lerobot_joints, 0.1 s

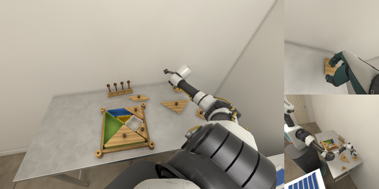R joints 3 58 76 28 -61 55, 399 -684 933, 0 0 -100, 54 -84 0, 34, tips 15 22 124, 23 72 125, 7 71 125, -10 40 66, -21 39 60. Torso joints 427. Base. Head -40 46. Camera 53 -59 1530, 53 -44 -72, -64 -77 0
{"j1.pos": 2.7, "j2.pos": 57.6, "j3.pos": 76.0, "j4.pos": 28.3, "j5.pos": -60.6, "j6.pos": 54.8, "grip.pos": 35, "thumb_x.pos": 15.2, "thumb_y.pos": 22.4, "thumb_z.pos": 124.0, "index_x.pos": 23.4, "index_y.pos": 71.5, "index_z.pos": 125.3, "middle_x.pos": 6.7, "middle_y.pos": 71.2, "middle_z.pos": 125.4, "ring_x.pos": -9.7, "ring_y.pos": 40.2, "ring_z.pos": 66.0, "little_x.pos": -21.3, "little_y.pos": 38.9, "little_z.pos": 59.6, "t1.pos": 426.6, "forward.pos": 0.0, "left.pos": 0.0, "turn_left.pos": 0.0, "pan.pos": -40.0, "tilt.pos": 46.0}

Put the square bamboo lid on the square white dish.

{"j1.pos": 14.1, "j2.pos": 52.9, "j3.pos": 60.8, "j4.pos": 23.9, "j5.pos": -58.4, "j6.pos": 48.1, "grip.pos": 35, "thumb_x.pos": 15.3, "thumb_y.pos": 22.3, "thumb_z.pos": 124.0, "index_x.pos": 23.3, "index_y.pos": 71.5, "index_z.pos": 125.3, "middle_x.pos": 6.6, "middle_y.pos": 71.2, "middle_z.pos": 125.3, "ring_x.pos": -9.7, "ring_y.pos": 41.0, "ring_z.pos": 65.5, "little_x.pos": -21.1, "little_y.pos": 38.9, "little_z.pos": 59.7, "t1.pos": 426.6, "forward.pos": -0.1, "left.pos": 0.2, "turn_left.pos": 0.0, "pan.pos": -40.0, "tilt.pos": 46.0}
